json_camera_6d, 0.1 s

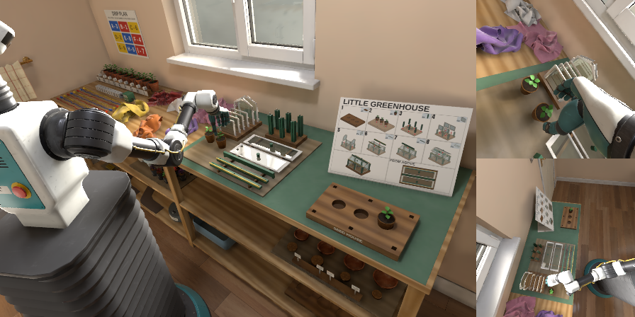R -93 -143 1399, 13 81 58, 21 -59 78, 66, tips 15 6 125, 21 87 126, 4 87 126, -12 87 122, -28 90 109. Base. Camera 1555, -13 -81 -58
{"arm": {"position": [-0.093, -0.143, 1.399], "rotation": [-0.968, -0.025, 0.248, 0.214, -0.591, 0.777], "gripper": 0.066, "thumb": [0.015, 0.006, 0.125], "index": [0.021, 0.087, 0.126], "middle": [0.004, 0.087, 0.126], "ring": [-0.012, 0.087, 0.122], "little": [-0.028, 0.090, 0.109]}, "base": [0.000, 0.000, 0.000]}

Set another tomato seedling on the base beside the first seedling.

{"arm": {"position": [-0.090, -0.121, 1.414], "rotation": [-0.968, -0.025, 0.248, 0.215, -0.590, 0.778], "gripper": 0.066, "thumb": [0.015, 0.006, 0.125], "index": [0.021, 0.088, 0.126], "middle": [0.004, 0.087, 0.126], "ring": [-0.012, 0.088, 0.122], "little": [-0.028, 0.089, 0.109]}, "base": [0.000, 0.000, 0.001]}
